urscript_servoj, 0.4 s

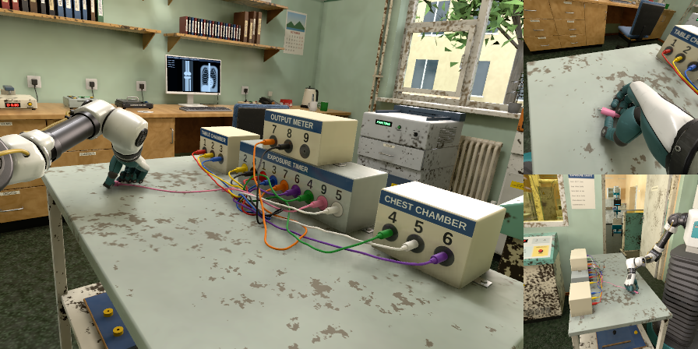R joints -1 21 106 45 -64 6, 440 -231 801, -5 44 -90, 99 11 0, 10, tips 18 29 106, 17 65 108, 6 43 74, -10 40 66, -22 39 60. Torso joints 373. Base. Camera -303 -817 1109, 93 25 -27, 28 -96 8
servoj([-0.0167, 0.3723, 1.8480, 0.7845, -1.1244, 0.0989])
rq_move(229)
set_thumb([0.018, 0.029, 0.106])
set_index([0.017, 0.065, 0.108])
set_middle([0.006, 0.043, 0.074])
set_ring([-0.010, 0.040, 0.066])
set_little([-0.022, 0.039, 0.060])
set_torso([0.373])
set_base([0.000, 0.000, 0.0000])

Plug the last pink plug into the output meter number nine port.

servoj([-0.0178, 0.3692, 1.8415, 0.7837, -1.1196, 0.0925])
rq_move(246)
set_thumb([0.018, 0.034, 0.106])
set_index([0.018, 0.060, 0.108])
set_middle([0.006, 0.044, 0.074])
set_little([-0.021, 0.039, 0.059])
set_base([0.000, 0.000, 0.0001])
